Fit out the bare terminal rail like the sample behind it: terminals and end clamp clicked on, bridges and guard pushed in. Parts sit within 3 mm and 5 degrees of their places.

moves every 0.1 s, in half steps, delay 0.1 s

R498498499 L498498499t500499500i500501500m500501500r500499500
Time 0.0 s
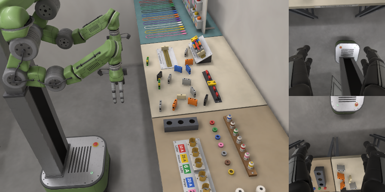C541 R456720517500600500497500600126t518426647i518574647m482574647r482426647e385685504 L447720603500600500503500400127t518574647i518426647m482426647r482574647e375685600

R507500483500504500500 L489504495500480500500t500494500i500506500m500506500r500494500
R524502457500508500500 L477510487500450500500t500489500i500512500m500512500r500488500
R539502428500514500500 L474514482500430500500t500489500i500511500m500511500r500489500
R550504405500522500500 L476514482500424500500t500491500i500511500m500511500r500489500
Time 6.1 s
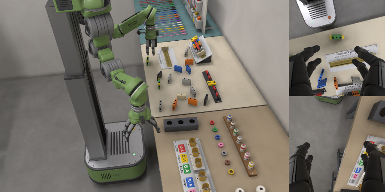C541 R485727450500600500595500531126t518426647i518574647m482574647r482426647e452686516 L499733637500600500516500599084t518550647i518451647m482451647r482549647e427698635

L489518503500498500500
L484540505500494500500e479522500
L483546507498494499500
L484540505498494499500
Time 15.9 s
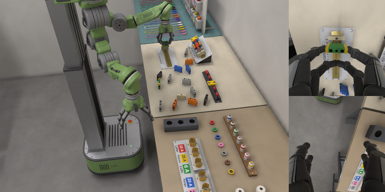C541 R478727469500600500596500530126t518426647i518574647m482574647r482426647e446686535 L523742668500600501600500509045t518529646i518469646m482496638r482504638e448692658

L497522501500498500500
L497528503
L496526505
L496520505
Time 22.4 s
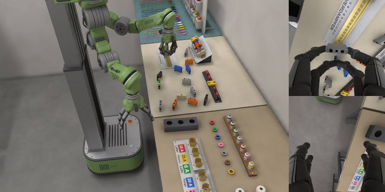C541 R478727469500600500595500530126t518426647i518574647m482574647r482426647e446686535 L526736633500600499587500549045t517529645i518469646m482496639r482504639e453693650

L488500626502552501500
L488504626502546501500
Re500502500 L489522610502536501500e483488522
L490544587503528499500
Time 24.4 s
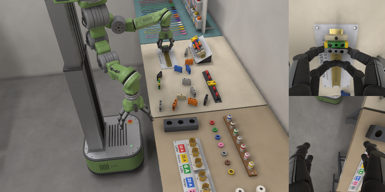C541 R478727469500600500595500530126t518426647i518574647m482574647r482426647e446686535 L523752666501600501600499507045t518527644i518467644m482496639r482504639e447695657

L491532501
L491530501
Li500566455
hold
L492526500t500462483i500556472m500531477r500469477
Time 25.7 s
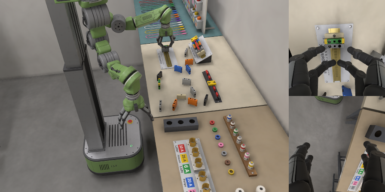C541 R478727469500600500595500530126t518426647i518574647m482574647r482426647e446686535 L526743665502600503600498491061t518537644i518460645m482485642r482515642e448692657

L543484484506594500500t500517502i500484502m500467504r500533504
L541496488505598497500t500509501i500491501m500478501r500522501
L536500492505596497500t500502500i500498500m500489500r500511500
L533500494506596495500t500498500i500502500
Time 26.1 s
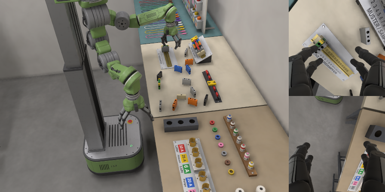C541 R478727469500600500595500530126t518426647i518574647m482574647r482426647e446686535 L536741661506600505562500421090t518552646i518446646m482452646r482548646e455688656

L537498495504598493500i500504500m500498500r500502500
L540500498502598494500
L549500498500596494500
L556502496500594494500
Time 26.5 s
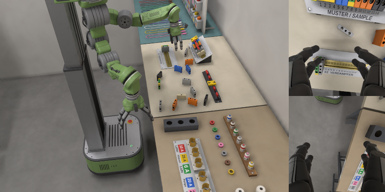C541 R478727469500600500595500530126t518426647i518574647m482574647r482426647e446686535 L545742660512599500502500400085t518550646i518449647m482451646r482549646e461685657

L554508496500574494500
L544512495500550494500
L525508495499526496500
hold
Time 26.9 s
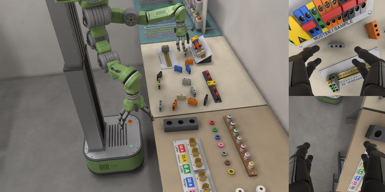C541 R478727469500600500595500530126t518426647i518574647m482574647r482426647e446686535 L555744658514599495461500408085t518550646i518450647m482451646r482549646e469683658

hold
hold
L492522504500492500500t500497500i500503500m500503500r500497500
L489542507500486500500t500492500i500509500m500509500r500491500
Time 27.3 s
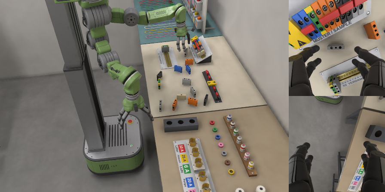C541 R478727469500600500596500530126t518426647i518574647m482574647r482426647e446686535 L554745659514599495463500407084t518550646i518450647m482451646r482549646e468684657

L492544506500490500500t500488500i500512500m500513500r500487500
L497534503i500512500m500512500r500488500
L499518502t500493500i500512500m500512500r500488500
L497508501t500491500i500512500m500512500r500488500
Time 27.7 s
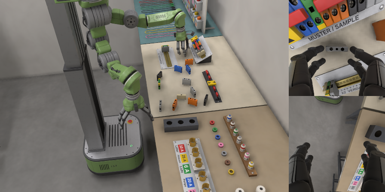C541 R478727469500600500595500530126t518426647i518574647m482574647r482426647e446686535 L554753659514599496467500405055t518536646i518466647m482467646r482533646e468687658

Lt500489500i500512500m500512500r500488500
Lt500488500i500512500m500512500r500488500
Lt500491498i500514497m500511497r500489497
Lt500472489i500542480m500534482r500466482
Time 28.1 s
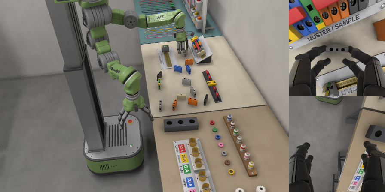C541 R478727469500600500595500530126t518426647i518574647m482574647r482426647e446686535 L553753659514599496467500405048t518532647i518468648m482480646r482520646e467687658

L497496501t500456476i500560458m500549462r500451462
L497470501t500451471i500563451m500542463r500458463
L496444501498494499500t500449469i500564449m500538469r500462469
L486426498498470499500t501450470i500565449
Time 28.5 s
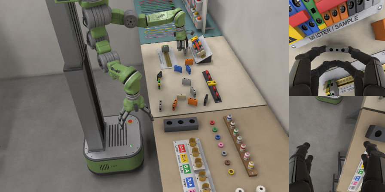C541 R478727469500600500595500530126t518426647i518574647m482574647r482426647e446686535 L553747659515599495469500405045t518530646i518470646m482496638r482504638e467686658

L472426496500440500500
L458450495500420500500m500538468r500462468
L444480497500408500500
L444496499499404502500
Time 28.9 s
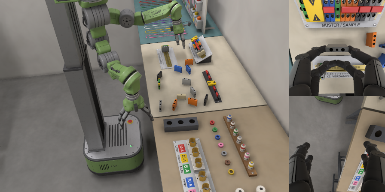C541 R478727469500600500595500530126t518426647i518574647m482574647r482426647e446686535 L543736658515599505532500405045t520530646i518470646m482496639r482504639e459686655

L449500501499402502500
L454500500500402500500
L455502503500404500500
L454502507499404502500
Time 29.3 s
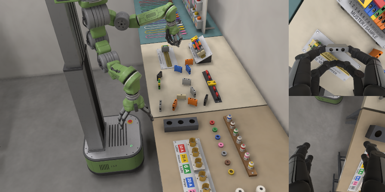C541 R478727469500600500595500530126t518426647i518574647m482574647r482426647e446686535 L534737659510599512582499443045t520530646i518470646m482496639r482504639e453689654

L451504508499406502500
L455522511500414500500
L460546513500428500500
L476552509499458502500
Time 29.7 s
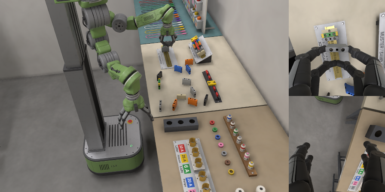C541 R478727469500600500595500530126t518426647i518574647m482574647r482426647e446687535 L524743661499599515600499507045t520530646i518470646m482496639r482504639e449693654

L491546503
L498528499
hold
hold
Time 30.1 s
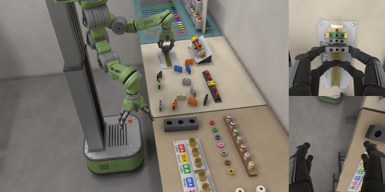C541 R478727469500600500595500530126t518426647i518574647m482574647r482426647e446687535 L524748661498599515600500510045t520530646i518470646m482496639r482504639e448696654

hold
L496504507500502500500
L495512511500504500500i501565449m500538467r500462467
L495514509500504500500i501565449
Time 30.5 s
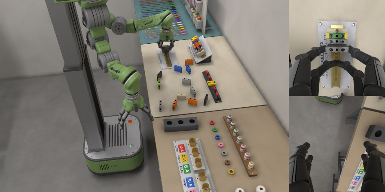C541 R478727469500600500595500530126t518426647i518574647m482574647r482426647e446687535 L523750662498599515600500508045t520530646i518470646m482496639r482504639e448696655

L496512505i501565449
L497512503i502565449
L497514503i502565449
L497516501t498451471i502565448
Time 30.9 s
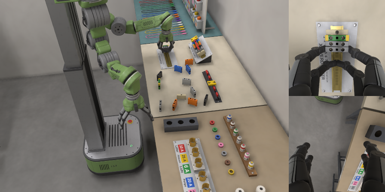C541 R478727469500600500595500530126t518426647i518574647m482574647r482426647e446686535 L523752663499599515600500507045t520529645i518469646m482496639r482504639e447697655

L496520501i502566448
L493526502t499453474i502567449
L493530502t501453474i502567450
L491528501497500501500t502452473i500566453
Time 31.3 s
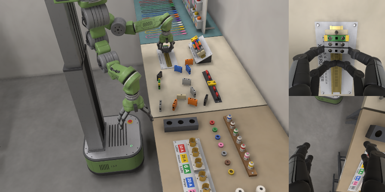C541 R478727469500600500595500530126t518426647i518574647m482574647r482426647e446686535 L524753663500599517600499507045t517528644i518468644m482496639r482504639e447698655

L492528500
hold
hold
L496510499497498501500t499462483i500555471m500531477r500469477
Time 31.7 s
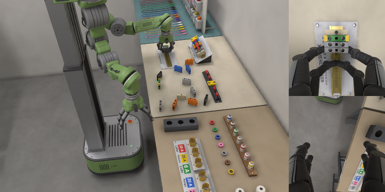C541 R478727469500600500595500530126t518426647i518574647m482574647r482426647e446687535 L524753663500598517600498506045t519529644i518468644m482496639r482504639e447698655

L499498497500500500500t500486496i500522495m500512494r500488494
L499496497t500501500i500500501m500501500r500499500
L499492497i500500499m500499500r500501500
L499472497t500501500i500500499
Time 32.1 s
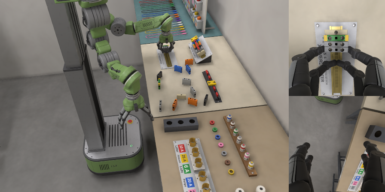C541 R478727469500600500595500530126t518426647i518574647m482574647r482426647e446687535 L524752663500598518600499506050t519531644i518466645m482493640r482507640e447698654

L498448499t500501499i500500499m500499499r500501499
L497436501498498499500t500506500i500496500m500493501r500507501
L497442501495498503500t500513502i500489502m500477505r500523505
L499466502t500512502i500489502m500471506r500530506
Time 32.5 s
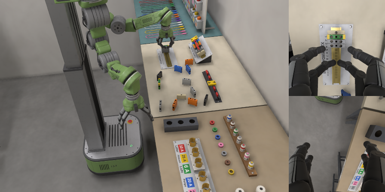C541 R478727469500600500596500530126t518426647i518574647m482574647r482426647e446686535 L524740662500599515600499507066t519540645i518459646m482479644r482521644e448693655

Lt500506501i500494501m500475504r500525504
Lt500500501i500499501m500485502r500515502
Lt500498501i500502501
Li500503500r500503500
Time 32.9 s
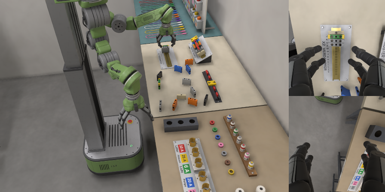C541 R478727469500600500595500530126t518426647i518574647m482574647r482426647e446686535 L524739662499599515600500507071t519542647i518456647m482460647r482541647e449692655

Lm500498500 B501495500
Lr500501500 B502486500
B504477501
B506468501
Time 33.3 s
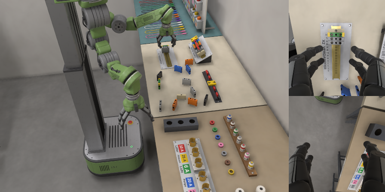C541 R479726465500600500595500530126t518426647i518574647m482574647r482426647e447687530 L525739658499599515600500507068t519542647i518458646m482458647r482542647e450692649

B508459501
L500498494 B509452501
B509447501
B510444501
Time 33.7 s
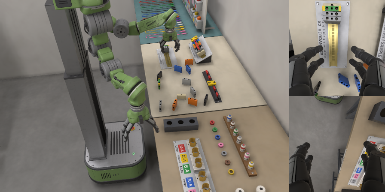C541 R486727444500600500595500530126t518426647i518574647m482574647r482426647e453687510 L530739638499599515600500507068t519542647i518458646m482458647r482542647e455692630

B511443501
B511442501
B510443501
B509446501
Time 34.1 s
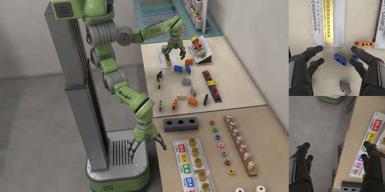C541 R494727417500600500595500530126t518426647i518574647m482574647r482426647e460686485 L538739610499599515600500508068t519542647i518458646m482458647r482542647e462692605

B509451501
B508457501
B507464501
B505472500
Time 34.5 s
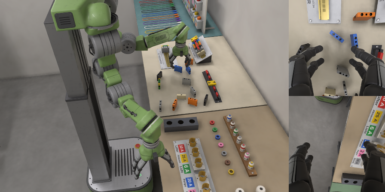C541 R498727400500600501595500531126t518426647i518574647m482574647r482426647e465686467 L542739594499599516600500508068t519542647i518458646m482458647r482542647e467692586

B503482500
B501491500
hold
hold
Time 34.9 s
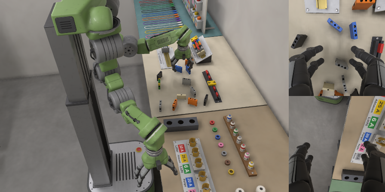C541 R500727396500600501595500531126t518426647i518574647m482574647r482426647e467686462 L543739589499599515600500508068t519542647i518458646m482458647r482542647e468692581

hold
hold
hold
L499498497
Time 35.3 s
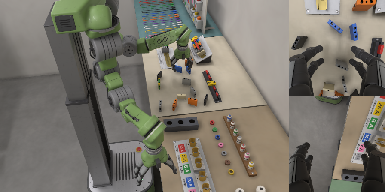C541 R500727396500600500595500531126t518426647i518574647m482574647r482426647e467686462 L543739590499599515600500508068t519542647i518458646m482458647r482542647e468692581

hold
hold
hold
L506502479t500501500i500499501m500499500r500501500
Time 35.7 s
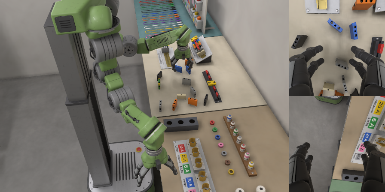C541 R499727396500600500595500531126t518426647i518574647m482574647r482426647e467686462 L543739589499599515600500508068t519542647i518458646m482458647r482542647e468692581

L517506451498508499500t500507500i500493501m500493500r500507500
L520508435487536500500t500508500i500492500m500492500r500508500
L514508433476562503500
L511510445479558502500
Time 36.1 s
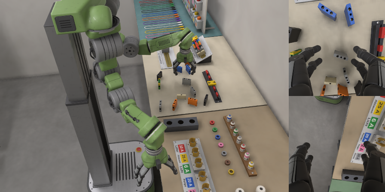C541 R500727396500600500595500531126t518426647i518574647m482574647r482426647e467687462 L547741577500600507599501483083t519549647i518451647m482451647r482549647e471692579

L507514463485540502500i500499500
L503510482491520501500
L501504496
hold
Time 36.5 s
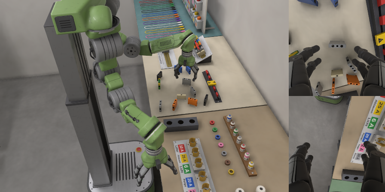C541 R500727396500600500595500531126t518426647i518574647m482574647r482426647e467687462 L548743571500600500594500465084t519550647i518450647m482451647r482549647e473692579

hold
L498518499501500498500t500497500i500503500m500503500r500497500
L497538497501502498500t500491500i500508500m500508500r500492500
L497540497t500488500i500512500m500512500r500488500
